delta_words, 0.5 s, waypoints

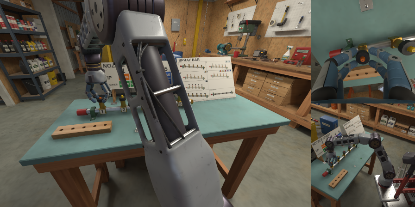R -285 266 565, -2 100 1, 100 2 -1, 28, tips 19 -22 147, 18 22 147, -18 22 146, -18 -23 147. Base. Head -47 27. Camera 366, 0 46 89, 100 0 0

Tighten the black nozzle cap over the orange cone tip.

R up 1 away 1 ccw 64 close 1t500500500i500500500m500500500r500500500 B500500500
